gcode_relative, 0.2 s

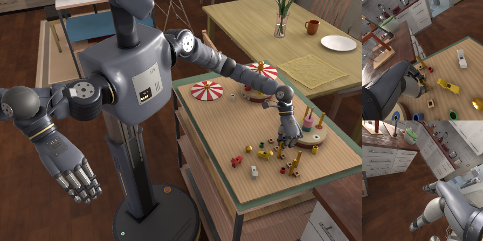R 304 -408 1329, 0 0 -100, 100 0 0, 96, tips 15 -12 123, 21 106 124, 4 106 125, -13 107 122, -28 104 102. L 522 341 950, -9 -15 -98, -88 47 0, 1, tips 15 -34 125, 16 -56 127, 6 -43 74, -10 -40 66, -21 -39 59. Base. Camera 796 -569 1903, -51 54 -67, 76 65 -5

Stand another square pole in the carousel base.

T2 G91 G1 X0.3 Y-0.2 Z-5.1 A0.0 B0.0 C0.0 S0.4
T2 M100 (thumb) 0.0 -1.5 0.0
T2 M100 (index) 0.1 1.2 -0.5
